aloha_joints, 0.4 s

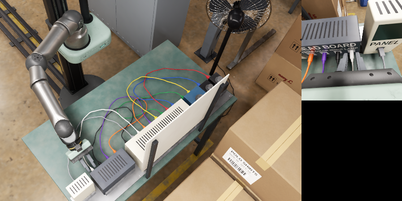R joints 66 78 74 60 -61 37 -15, 737 -420 971, 73 0 -68, 0 -100 0, 22. Torso joints 541. Camera 1180 -584 2336, -33 39 -86, 68 73 7
[1.150, 1.369, 1.297, 1.039, -1.061, 0.640, -0.266, 0.20, 0.541]

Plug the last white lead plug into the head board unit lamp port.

[1.280, 1.238, 1.327, 1.238, -1.056, 0.677, -0.163, 0.25, 0.541]
